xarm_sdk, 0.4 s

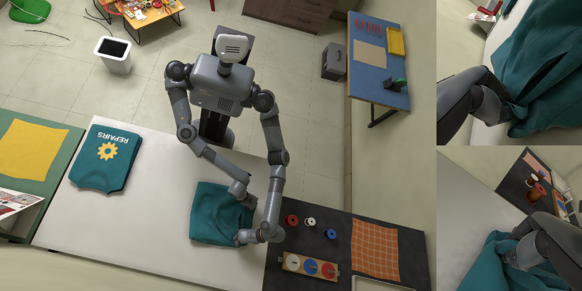R 493 310 23, 0 -6 -100, 7 100 -6, 1, tips 15 37 124, 24 54 125, 6 54 126, -13 48 121. L 690 316 27, 29 -7 -95, -16 98 -12, 0, tips 11 -39 123, 24 -48 124, 6 -55 128, -13 -48 121. Base. Camera 789 56 1324, -40 1 -92, -26 96 13
right.set_servo_cartesian([492.7, 309.9, 22.7, -176.5, 0.3, 176.2])
right.set_gripper_position(6)
right.move_thumb(15.4, 36.9, 124.0)
right.move_index(24.1, 54.5, 125.4)
right.move_middle(5.6, 53.7, 126.3)
right.move_ring(-12.6, 47.6, 121.1)
left.set_servo_cartesian([690.0, 315.7, 26.5, -173.0, 15.8, -169.0])
left.set_gripper_position(0)
left.move_thumb(10.8, -39.0, 122.6)
left.move_index(23.6, -48.0, 124.0)
left.move_middle(5.6, -55.0, 127.8)
left.move_ring(-12.7, -48.2, 121.5)
base.move(0.0, 0.0, 0.0)

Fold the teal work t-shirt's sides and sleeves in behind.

right.set_servo_cartesian([491.7, 326.9, 19.2, -176.5, 0.3, 176.1])
right.set_gripper_position(0)
right.move_thumb(23.4, 80.2, 99.2)
right.move_index(22.3, 29.5, 112.4)
right.move_middle(5.6, 38.0, 117.8)
right.move_ring(-13.1, 47.9, 121.0)
left.set_servo_cartesian([687.8, 333.7, 20.2, -174.0, 15.2, -169.0])
left.move_thumb(22.6, -78.1, 100.4)
left.move_index(21.7, -26.4, 112.3)
left.move_middle(5.6, -34.8, 117.0)
left.move_ring(-13.2, -48.5, 121.2)
